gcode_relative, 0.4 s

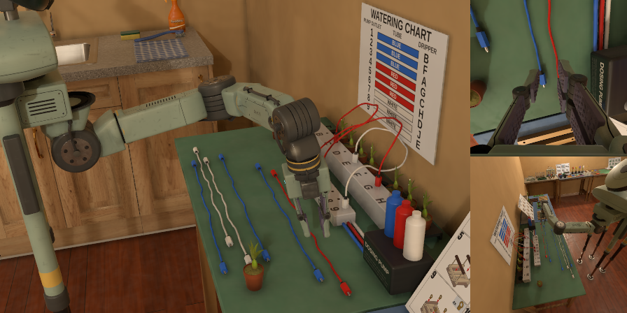R 623 -421 103, 16 -1 -99, 92 -37 15, 24. Base. Camera 133 -1215 720, 34 83 -44, 91 -41 -6

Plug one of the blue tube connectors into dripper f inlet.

G91 G1 X-12.6 Y-37.7 Z-14.6 A-4.4 B10.5 C10.6 S24.2
